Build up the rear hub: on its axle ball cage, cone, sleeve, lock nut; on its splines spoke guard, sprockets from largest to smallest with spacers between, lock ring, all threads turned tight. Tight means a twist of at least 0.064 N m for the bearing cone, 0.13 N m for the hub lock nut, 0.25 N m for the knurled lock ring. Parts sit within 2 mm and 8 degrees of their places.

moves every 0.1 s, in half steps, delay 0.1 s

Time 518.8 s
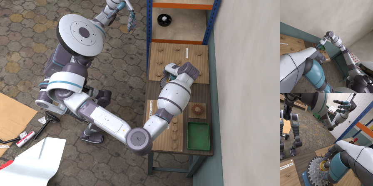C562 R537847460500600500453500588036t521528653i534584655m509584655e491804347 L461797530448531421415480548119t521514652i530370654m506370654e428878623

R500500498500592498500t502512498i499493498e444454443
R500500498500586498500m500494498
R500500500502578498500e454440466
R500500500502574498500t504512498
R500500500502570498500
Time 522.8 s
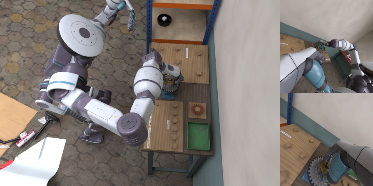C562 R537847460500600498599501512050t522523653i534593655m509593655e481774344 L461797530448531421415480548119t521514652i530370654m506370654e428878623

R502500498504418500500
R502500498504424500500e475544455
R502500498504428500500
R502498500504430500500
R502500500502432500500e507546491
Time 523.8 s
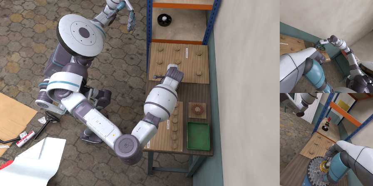C562 R537847459501600499506500600050t522523653i534593655m509593655e483798337 L461797530448532421415480548119t521514652i530370654m506370654e428878623

R502500502500404502500e561542566
R500500502500428504500
R500500502498466504500
R498500500498492502500
hold
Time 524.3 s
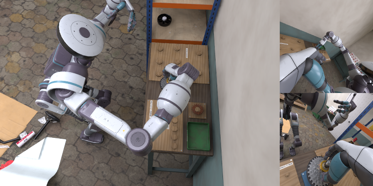C562 R537848460500600500451500587050t522523653i534593655m509593655e492805347 L461797530448531421415480548119t521514652i530370654m506370654e428878623

hold
R502500500
Rt500502500i500497500m500497500
R500500500t500505500i500494500m500494500
hold
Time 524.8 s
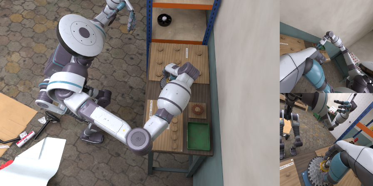C562 R537847460500600500451500587049t522523653i534593655m509593655e492804347 L461797530448531421415480548119t521514652i530370654m506370654e428878623

Rt500504500i500494500m500494500
Rt500499500i500494500m500494500
Ri500499500m500494500
Rt500504499i500498499m500499499
Rt500508499i499497499m500500499
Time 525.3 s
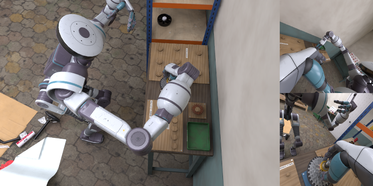C562 R537847460500600500451500587040t522525653i534586655m509584655e492804347 L461797530448531421415480548119t521514652i530370654m506370654e428878623

R500502498500514500500t500508499
R500502500500552500500t500507499i499496499m500498499e466478460
R500500500500584500500t501508499m500497499
R500500498500592500500t503509499i500496499m500496499
R500500500502588498500t504510499e449448454
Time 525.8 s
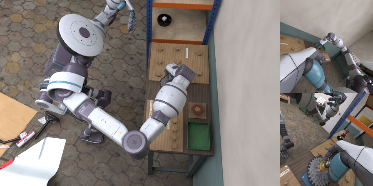C562 R537847460499600499482501598037t519527653i534585654m509585654e486800341 L461797530448531421415480548119t521514652i530370654m506370654e428878623

R500500500502580498500i499495500m499495499
R498500500502574498500t504512498i499495499e462438479
R498500502502570498500
R498502502500570498500
R500502502500570498500t505513498m500495498e499482506
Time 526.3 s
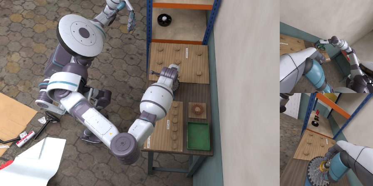C562 R538847459499600500552501586036t519527653i534584654m509585655e476786334 L461797530448531421415480548119t521514652i530370654m506370654e428878623

R500502504500568498500e517524508
R500502502500574500500e534552516
R500502502498584500500e548540536
R502502502498592500500
R500502504498600500500e559472581
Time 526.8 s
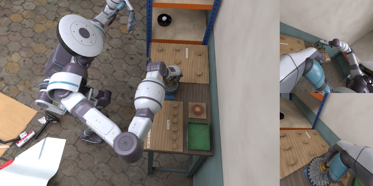C562 R538847459499600501594501534036t519527653i534584654m509585654e481790337 L461797529448532421415480548119t521514652i530370654m506370654e428878623

R500502504496606500500t506513498e565460600
R502502504496608500500e564456610
R502504504496608500500e553436619
R500504504496608502500e534406621
R500504502496608504500t504511498i500499500m500495499e520398625
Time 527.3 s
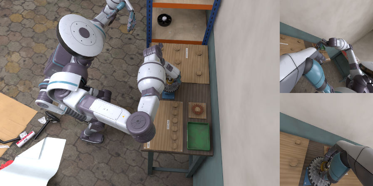C562 R538847459500600502583501444036t521527653i533582654m509586654e495780360 L461797530448532421415480548119t521514652i530370654m506370654e428878623

R500504500496608504500t503507499i500500501m500495500e513418612
R498504500498600502500e504432599
R500504502498562502500i499499500m499493499e499454562
R500504502
Rt501507499i499497499
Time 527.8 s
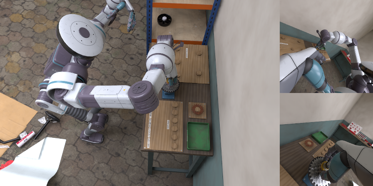C562 R538847459501600500513500401037t523528653i534584655m510588655e497760385 L461797530448531421415480549119t521514652i530370654m506370654e428878623

Rt501508498i500496499m499492498
Rt501506499i500497500m500494499
Rt500502500i500499500m500499500
Rt500499500i500501500m500501500
R500504502502498500500i500502500
R500504502502494500500t500499500m500502500
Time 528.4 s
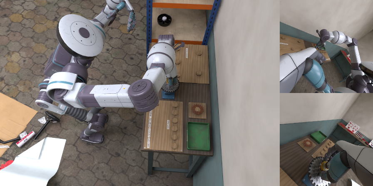C562 R538847459500600500512500401039t523527653i534585655m509588655e497760386 L461797530448531421415480548119t521514652i530370654m506370654e428878623

R500504500500488500500t500499500i500502500
R500504500500474500500t500496500i499504500m500504500
R500502500500440500500t500493500i499509500m500507500
R500502500500410500500t499493500i500509500e473494438
R498500500500398500500t499497500i501505500m500502500
